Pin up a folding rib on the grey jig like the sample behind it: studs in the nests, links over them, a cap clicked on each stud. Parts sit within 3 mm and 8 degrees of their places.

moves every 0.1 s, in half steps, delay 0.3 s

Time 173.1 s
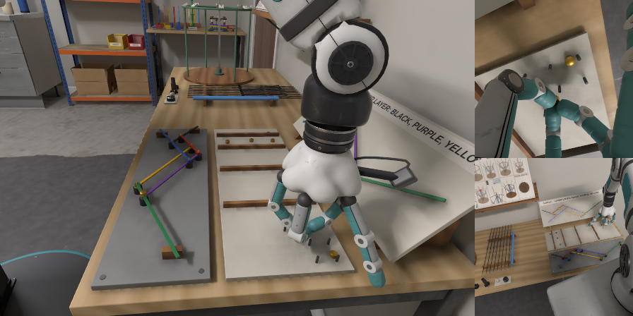C529 R529572328500600500407501464005t500490632i603466637m507509633r493508633l396466637e453444344

R421488573500440500500l501501501
R415496579500436500500
R415498581500434500500
R415498581500434502500
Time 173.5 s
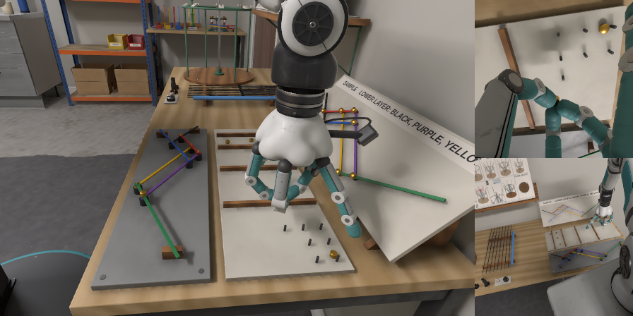C529 R518565338501600500421501439005t500490632i602467638m507509633r493508633l395466636e450430348

R415498579500434502500
R413500579500436500500
R415502579500436500500
R421502573502438502500
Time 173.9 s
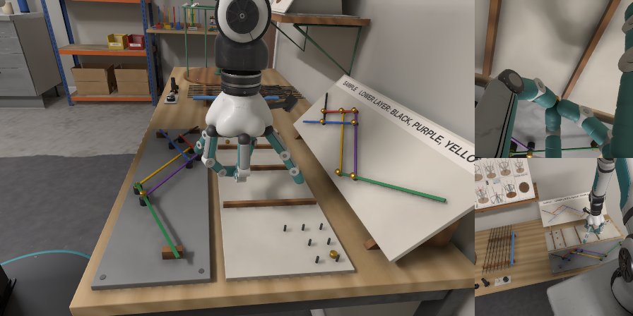C529 R500565356500600500460500408005t500490632i602467638m507509633r493508633l397467637e445418358

R430502565502446502500
R448502548500462500500
R468502528500476500500
R486500512502488502500
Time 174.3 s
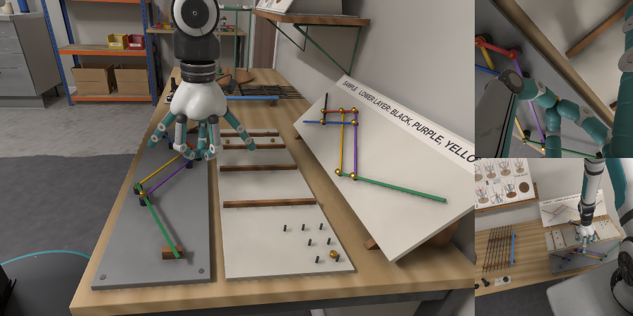C529 R482566373500600500507500400005t500490632i602467638m507509633r493508633l397467637e441411368

hold
R498498498
hold
hold
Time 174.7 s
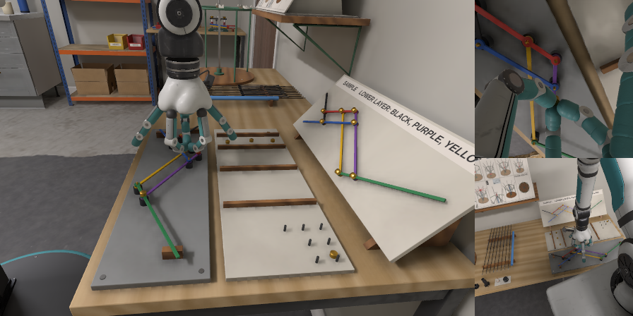C529 R476566379500600500523500403005t500490632i602467638m507509633r493508633l397467637e439409373

Rm498497498l500500499
hold
R500500498t500501500l501500500
hold
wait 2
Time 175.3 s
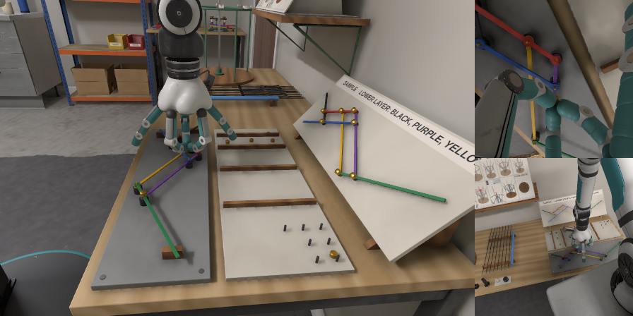C529 R476566379500600500523500403005t500490633i602467638m507509633r493508633l397467637e439409373

R498508498
R498518498t500502499l501500501
R498520498t500502498
R498516500500500498500
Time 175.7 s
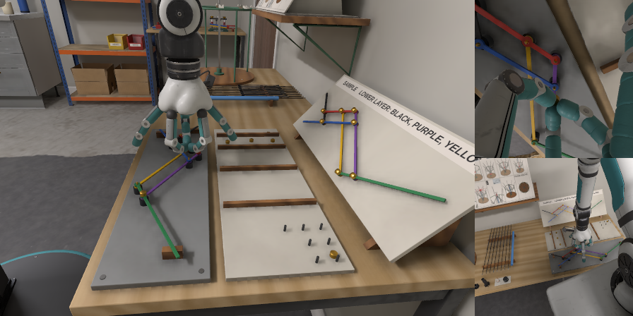C529 R477566379500600500522500403005t500489633i602467638m507508633r493508632l398467637e439409373

R500510500
R498508498
R498508498
R498510500
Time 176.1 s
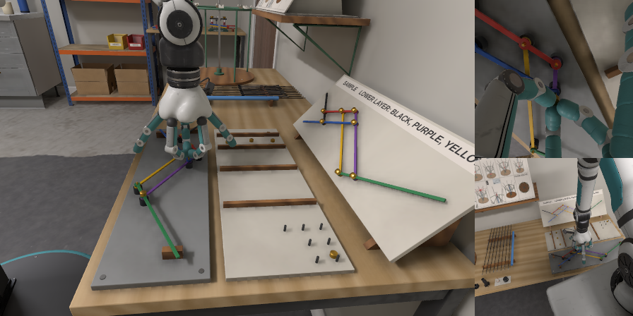C529 R476570379500600500522500403005t500490633i602467638m507508633r493508632l398467638e441412373

R498514500
R498518498
R498518498
hold
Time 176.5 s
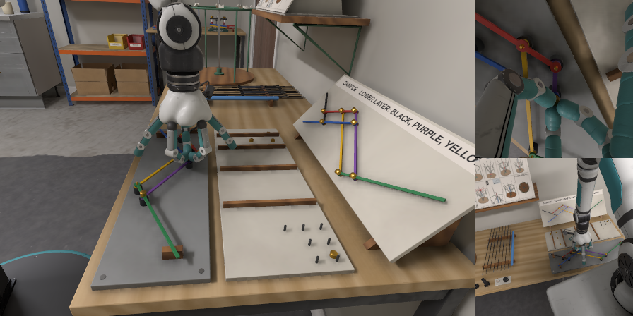C529 R476572379501600500522500403005t500489632i602467638m507509633r493508632l399467638e442414373

hold
R498504498
R498496498m498498500
R498494500t500501500m499499500r501500500
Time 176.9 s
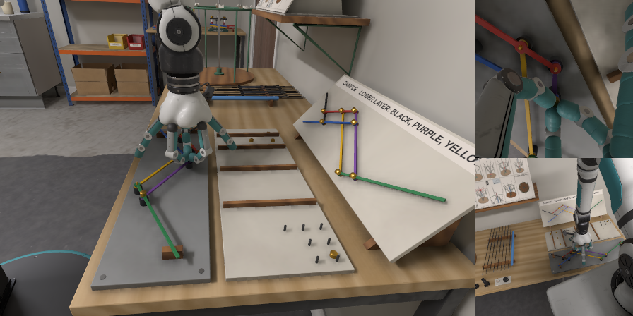C529 R477573379501600500522500403005t500489631i602467638m507509631r493508631l399467638e443414374

Rt500499499m500500499r500500499
Rm501501499r499501499
R498498498t500498499
R498498498t500498500m501502500r499502500
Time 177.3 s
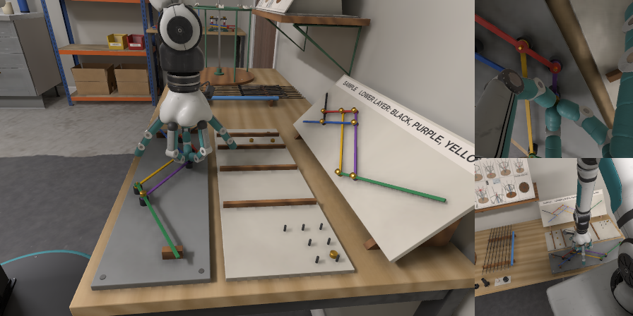C529 R477572379500600500522500403005t500489632i602467638m507509633r493508632l399467638e442414373

Rt500498500
Rm501502500
hold
R498494498
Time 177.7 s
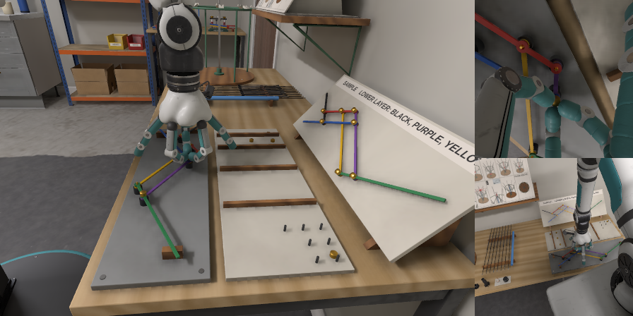C529 R476572379500600500522500403009t500487631i602467638m508510632r492509631l399467638e442413373

R500490500i505498496r499501500l495498496
R502486502500498500500t500499501i508497494r499502501l492497494
R508482506500492500500i508497493m500501501l491497493
R526482518500478500500t500499501i506498495l493498495
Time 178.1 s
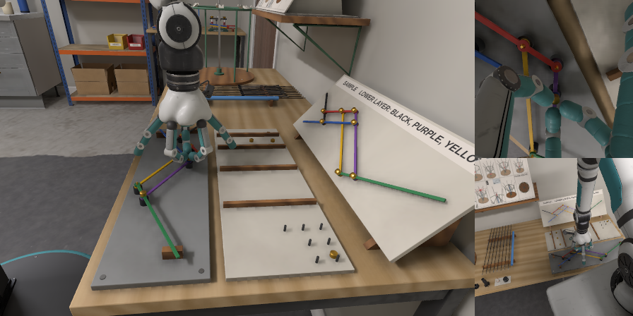C529 R476571379500600500522500403011t500486631i602467638m509511632r492510631l399467638e442413373

R548484532500462500500i504499496
R568492549500444502500l498500498
R586496561500430502500r500501500
R593498567500424500500i502499498l498499498
